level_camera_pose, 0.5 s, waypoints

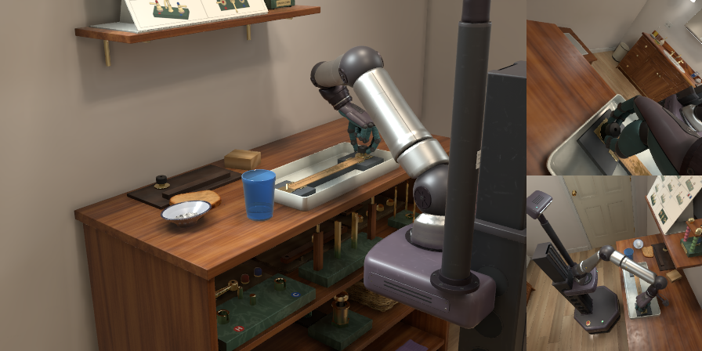R 271 591 1849, 0 100 1, 91 1 -42, 21, tips 15 29 124, 24 64 125, 6 66 125, -10 43 56, -22 41 51. Base. Camera 642, -1 34 94, 100 3 0
R568648712500600501591501458021t500500500i500500500m500500500r500500500l500500500 B500500500

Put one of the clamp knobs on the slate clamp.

R567648712500600500595500469039t500490500i500510500m500509500r500498503l501499503
